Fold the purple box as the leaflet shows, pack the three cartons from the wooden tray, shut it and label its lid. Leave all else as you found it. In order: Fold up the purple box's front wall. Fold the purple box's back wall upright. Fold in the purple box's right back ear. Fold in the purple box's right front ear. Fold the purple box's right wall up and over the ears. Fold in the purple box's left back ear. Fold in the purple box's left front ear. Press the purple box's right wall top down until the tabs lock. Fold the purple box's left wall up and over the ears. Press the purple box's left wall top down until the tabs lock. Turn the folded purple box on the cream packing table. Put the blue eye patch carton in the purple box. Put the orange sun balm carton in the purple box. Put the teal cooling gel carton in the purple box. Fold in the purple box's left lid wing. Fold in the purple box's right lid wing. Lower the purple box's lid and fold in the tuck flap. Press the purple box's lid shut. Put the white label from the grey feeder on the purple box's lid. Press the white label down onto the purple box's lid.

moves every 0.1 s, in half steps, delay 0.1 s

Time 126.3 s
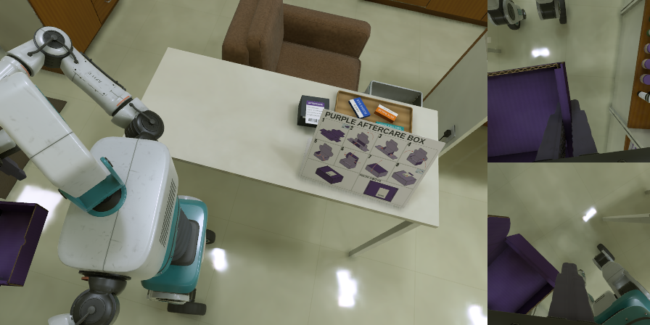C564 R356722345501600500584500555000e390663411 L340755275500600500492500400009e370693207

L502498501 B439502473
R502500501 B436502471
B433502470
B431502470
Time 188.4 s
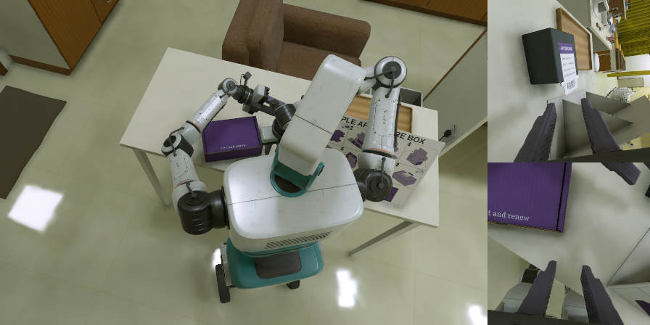C564 R540760387498600510599500517039e610671403 L564764432591541489541409496039e461740378

L530508497
hold
hold
hold
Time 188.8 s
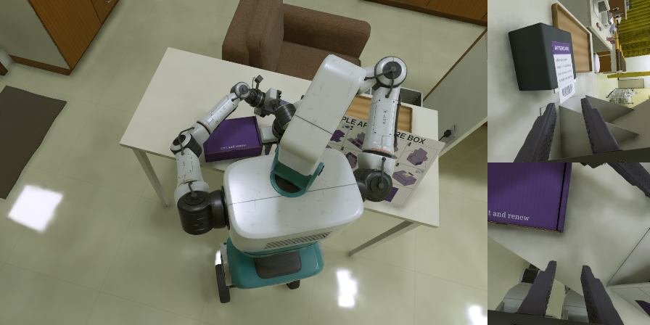C564 R540760387498600510599500517039e610671403 L570765431591541490541409496039e463740378

hold
L512508497501500498500
L527518495500500496500
L538526494498500495500
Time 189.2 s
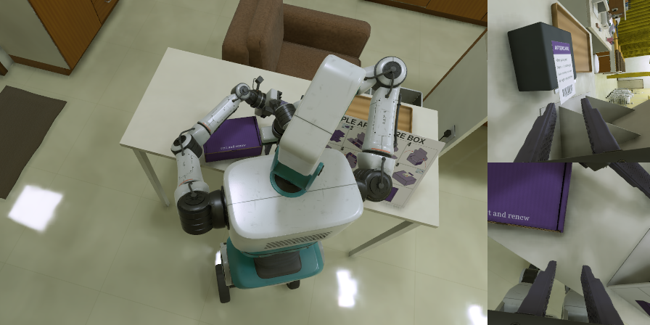C564 R540760387498600510599500517039e610671403 L573767431591539490539408496039e465742378

L543526494499500493500
L540520495500500491500
L533512496500498491500
L523508498499498493500
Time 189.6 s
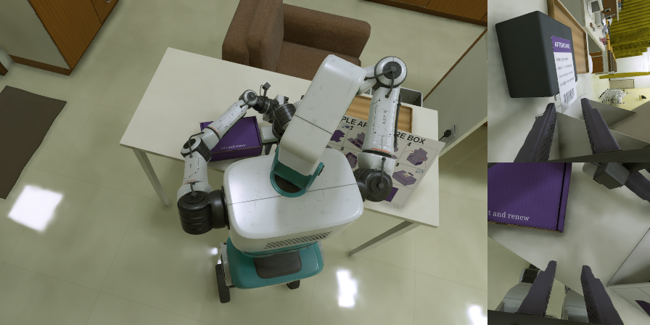C564 R540760387498600510599500517039e610671403 L581772429594533490533406497039e473745377

L516504499500500496500
L507502499
hold
hold
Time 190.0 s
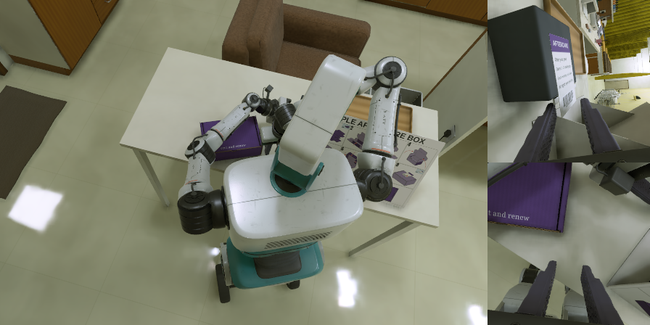C564 R540760387498600510599500517039e610671403 L583772429594532490531405497039e475746376

L500500500500500500461
hold
hold
hold
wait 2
